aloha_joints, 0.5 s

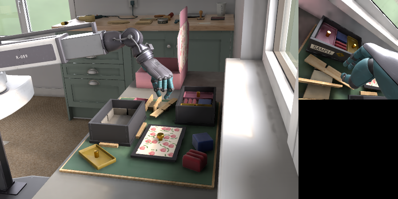R joints -5 97 130 -17 -64 31, 761 30 84, 0 1 -100, 92 -38 -1, 17, tips 15 32 122, 24 64 123, 6 64 123, -9 31 78, -18 32 70. Torso joints 512. Base. Camera 939 -1020 502, -20 90 -38, 98 20 -4
[-0.092, 1.691, 0.130, -0.302, -1.123, 0.541, 0.19, 0.015, 0.032, 0.122, 0.024, 0.064, 0.123, 0.006, 0.064, 0.123, -0.009, 0.031, 0.078, -0.018, 0.032, 0.070, 0.512, 0.000, 0.000, 0.000]

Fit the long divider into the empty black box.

[-0.047, 1.672, 0.117, -0.259, -1.086, 0.465, 0.38, 0.015, 0.022, 0.122, 0.024, 0.074, 0.123, 0.006, 0.073, 0.123, -0.009, 0.031, 0.078, -0.018, 0.032, 0.071, 0.512, 0.000, 0.000, 0.000]
